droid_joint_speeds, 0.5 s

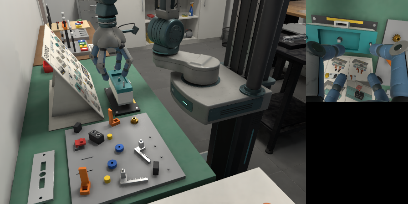R joints 53 -73 -10 127 0 63 -31, 405 -46 1008, 1 0 -100, 64 77 1, 71, tips 0 -44 158, 46 0 158, 0 46 158, -46 0 157. Torso joints 590. Base. Camera 545 741 1359, -30 -80 -53, -93 36 -1

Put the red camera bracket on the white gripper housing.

[-0.47, 0.14, 0.60, -0.45, 0.00, -0.14, -0.38, 0.72, 0.000, 0.017, -0.004, -0.020, 0.000, -0.004, 0.000, -0.020, -0.004, 0.020, 0.000, -0.004, 0.000, 0.000, 0.000, 0.000]
